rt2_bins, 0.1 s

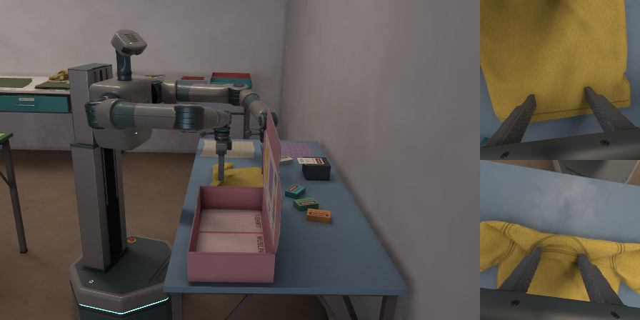R 512 -6 28, 0 -1 -100, -28 96 -1, 68. L 701 59 22, 0 0 -100, -28 96 0, 90. Base. Camera 1037 -1705 752, -24 91 -34, 97 26 3

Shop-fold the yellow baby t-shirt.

0 128 128 128 128 128 128 119 128 128 128 128 128 128 76 128 128 128
